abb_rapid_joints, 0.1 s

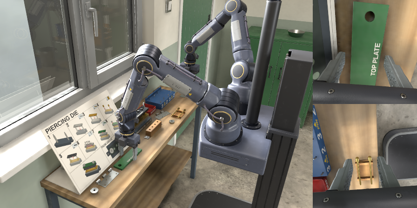R joints 28 24 12 111 -35 44 -82, 401 -338 172, 0 0 -100, -100 1 0, 40. L joints 9 53 -6 100 -35 26 -74, 462 266 21, 0 0 -100, -100 4 0, 64. Torso joints 540. Base. Camera -135 1178 862, 39 -79 -46, -89 -45 1
T_ROB_R: MoveAbsJ [27.9,24.0,11.7,111.3,-35.4,44.4,-81.5], vmax, fine, tool0;
T_ROB_R: g_MoveTo 40.1;
T_ROB_L: MoveAbsJ [9.5,53.4,-5.8,100.0,-35.0,26.3,-73.6], vmax, fine, tool0;
T_ROB_L: g_MoveTo 64.4;
Set_torso [539.8];
Set_base [0.0,0.0,0.0];

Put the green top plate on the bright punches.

T_ROB_L: MoveAbsJ [9.6,54.6,-6.2,99.6,-35.3,25.3,-73.3], vmax, fine, tool0;
